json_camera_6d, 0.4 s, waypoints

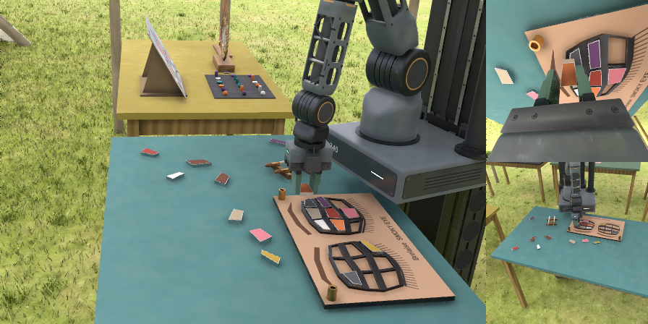R 141 55 1327, -6 91 41, 98 -2 18, 30. Base. Camera 1441, 5 -92 -40
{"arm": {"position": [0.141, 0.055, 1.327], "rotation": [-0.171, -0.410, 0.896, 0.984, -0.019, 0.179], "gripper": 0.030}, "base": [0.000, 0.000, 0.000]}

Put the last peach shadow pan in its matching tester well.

{"arm": {"position": [0.203, 0.111, 1.207], "rotation": [-0.332, -0.394, 0.857, 0.942, -0.086, 0.325], "gripper": 0.000}, "base": [0.000, 0.000, 0.000]}
